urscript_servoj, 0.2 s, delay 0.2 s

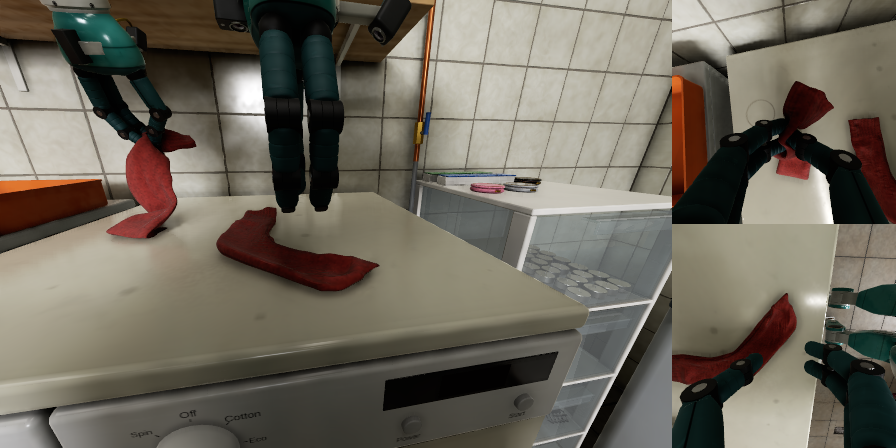R joints 119 46 -71 117 102 -91 -87, 378 -19 95, 0 0 -100, -100 -8 0, 45, tips 0 -32 146, 12 31 147, -12 30 146. L joints 124 73 -88 98 -93 71 -49, 626 218 143, 44 -1 -90, -22 -97 -10, 0, tips 0 9 145, 12 -3 147, -12 -3 146. Torso joints 399. Base. Head -10 18. Camera 190 -16 119, 94 -16 -31, -17 -99 0
servoj([2.0782, 0.8093, -1.2415, 2.0454, 1.7886, -1.5951, -1.5138]) # right
rq_move(164) # right
set_thumb([0.000, -0.032, 0.146]) # right
set_index([0.012, 0.031, 0.147]) # right
set_middle([-0.012, 0.030, 0.146]) # right
servoj([2.1715, 1.2681, -1.5301, 1.7128, -1.6263, 1.2466, -0.8578]) # left
rq_move(255) # left
set_thumb([0.000, 0.009, 0.145]) # left
set_index([0.012, -0.003, 0.147]) # left
set_middle([-0.012, -0.003, 0.146]) # left
set_torso([0.399])
set_base([0.000, 0.000, 0.0000])
set_head([-0.1730, 0.3132])

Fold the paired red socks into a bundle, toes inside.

servoj([2.0812, 0.8091, -1.2403, 2.0457, 1.7902, -1.5970, -1.5124]) # right
set_index([0.012, 0.030, 0.147]) # right
servoj([2.2931, 1.3984, -1.4854, 1.9210, -1.6051, 1.3424, -0.6808]) # left
set_thumb([0.000, -0.017, 0.128]) # left
set_index([0.012, 0.021, 0.134]) # left
set_middle([-0.012, 0.016, 0.134]) # left
set_torso([0.398])
set_base([0.000, 0.000, 0.0001])
